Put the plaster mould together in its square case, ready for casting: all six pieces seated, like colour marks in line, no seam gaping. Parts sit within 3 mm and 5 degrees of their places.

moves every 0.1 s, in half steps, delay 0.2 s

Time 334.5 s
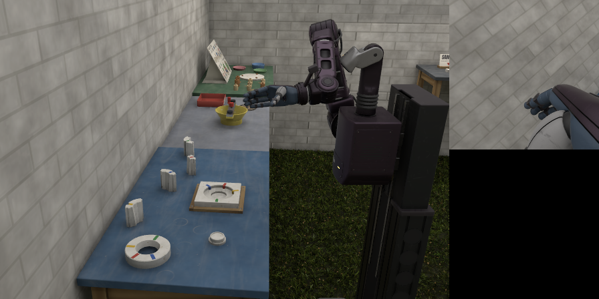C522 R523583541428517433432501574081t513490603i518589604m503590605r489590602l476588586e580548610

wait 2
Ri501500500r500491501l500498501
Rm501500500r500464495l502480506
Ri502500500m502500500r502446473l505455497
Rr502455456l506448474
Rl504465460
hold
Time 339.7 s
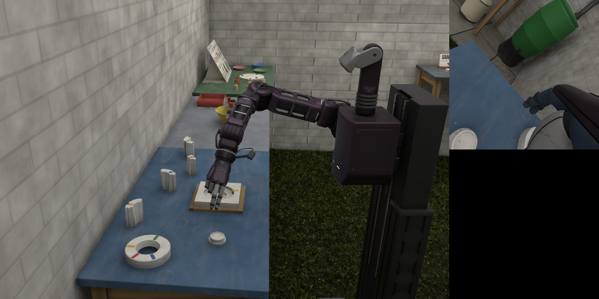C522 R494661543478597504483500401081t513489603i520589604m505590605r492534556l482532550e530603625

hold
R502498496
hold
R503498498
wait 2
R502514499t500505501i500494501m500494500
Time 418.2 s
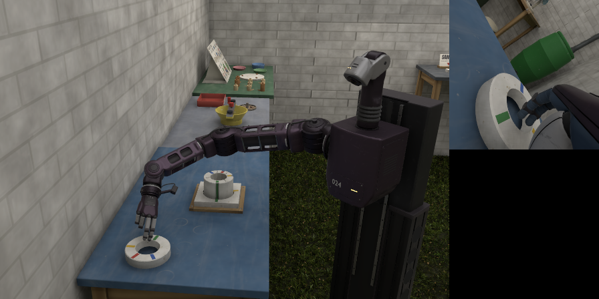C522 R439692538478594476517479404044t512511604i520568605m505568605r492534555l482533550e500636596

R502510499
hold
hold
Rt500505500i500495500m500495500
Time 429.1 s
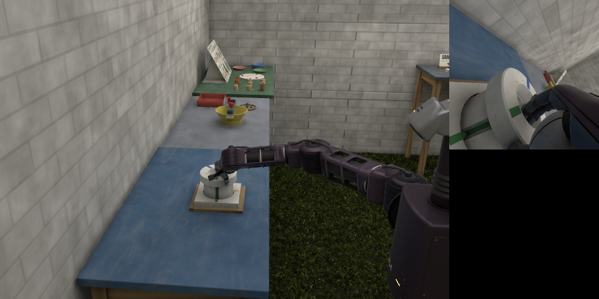C522 R499673597516593534460475588028t513523604i520563605m505563605r491536547l482535542e566625541

Rt501509498i500495499m500495499
R502500499500500500500t500499500i500501500m500501500
Rt500497500i500503500m500503500
Rt500495500i500505500m500505500
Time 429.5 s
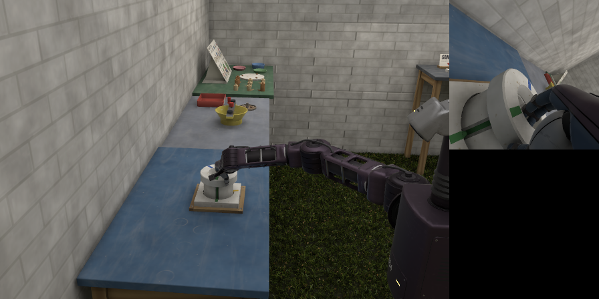C522 R500673597516593533459476588029t513522604i520564606m505563606r491536547l482535542e567625541

Rt500483500i500512499m500513499r500499503l500499503
Rt501481500i500509500m500509500
Rt500487500i500503500m500503500r500498506l501498505
Rt500497500r500500504l500499502
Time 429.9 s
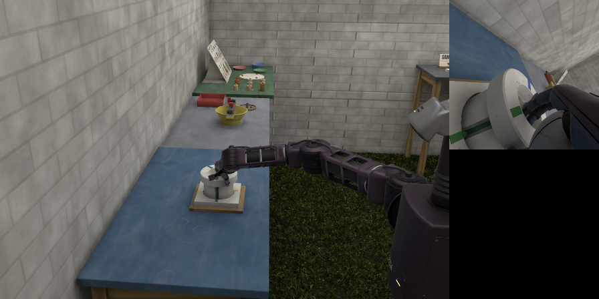C522 R500674598516593533459476588047t512512604i520572605m505572605r491535548l482535544e566625541

Rt500502500r500500503l501498503
Rr500500502
Rt500502500l501499502
Rr500500502
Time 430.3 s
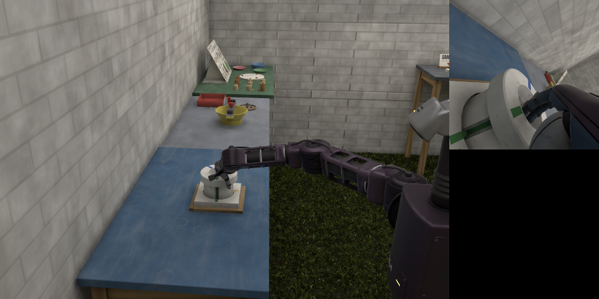C522 R500674598516593533459476588054t513506604i520573606m505572606r491534554l482532549e566625541

hold
Rr500500501l500501501
hold
Rr500499501
hold
Re503520501
Re504534500
Re506534498
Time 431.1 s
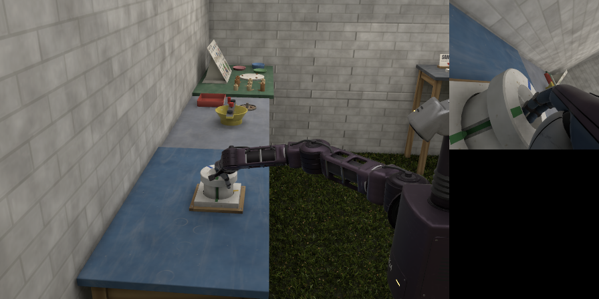C522 R499673597516593533459476588054t513507604i520573606m505572606r491534556l482533550e567627541

Re501528497
Re500530496
Re498532494
Re497532492
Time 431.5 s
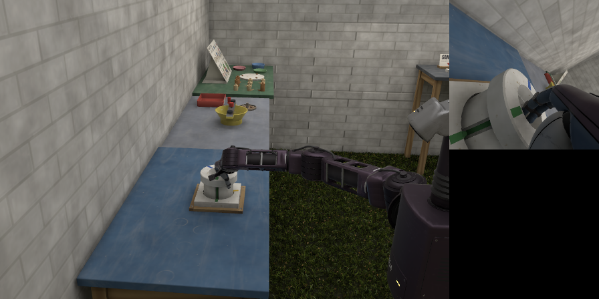C522 R500673598516593533459476588054t513507604i520573606m505572606r491534556l482533550e567633541

Re496530490
Re495530489
Re491532486
R501498497e492532484
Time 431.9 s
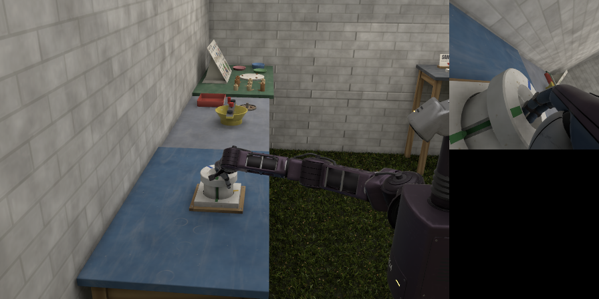C522 R500673598516593533459476588054t513507604i520573606m505572606r491534556l482533550e567640539

Re491530482
Re487530480
Re485530476
Re481528474
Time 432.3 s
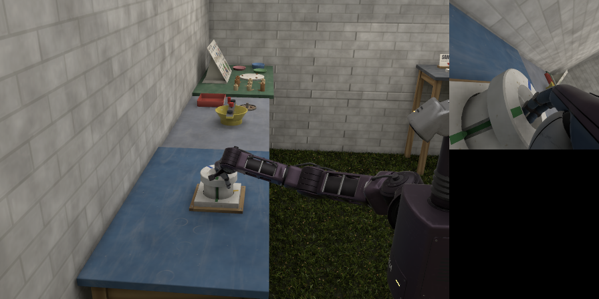C522 R500674598516593533459476588054t513507604i520573606m505572606r491534556l482533550e564646535

Re481524474
Re480522472
Re477518472
Re475516468
